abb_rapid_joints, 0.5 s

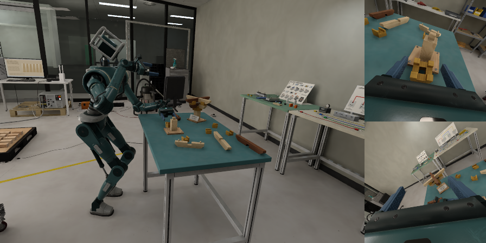R joints 55 58 -13 140 -113 63 61, 416 -157 1227, 80 59 -12, 49 -75 -43, 110. L joints 29 7 -36 89 -121 46 -36, 534 -92 869, 41 -85 -33, -90 -43 1, 84. Torso joints 349. Base. Camera 653 -1608 1325, -2 95 -30, 100 3 5
T_ROB_R: MoveAbsJ [54.9,58.2,-12.6,140.5,-112.7,63.5,60.8], vmax, fine, tool0;
T_ROB_R: g_MoveTo 110.0;
T_ROB_L: MoveAbsJ [29.1,7.2,-35.9,89.0,-120.6,46.1,-35.8], vmax, fine, tool0;
T_ROB_L: g_MoveTo 83.9;
Set_torso [348.7];
Set_base [0.0,0.0,0.0];

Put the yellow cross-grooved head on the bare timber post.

T_ROB_R: MoveAbsJ [55.0,58.2,-12.7,140.5,-112.7,63.6,60.8], vmax, fine, tool0;
T_ROB_L: MoveAbsJ [29.2,4.8,-36.5,84.7,-122.6,45.5,-36.5], vmax, fine, tool0;
T_ROB_L: g_MoveTo 70.9;
Set_base [-0.1,0.2,0.0];
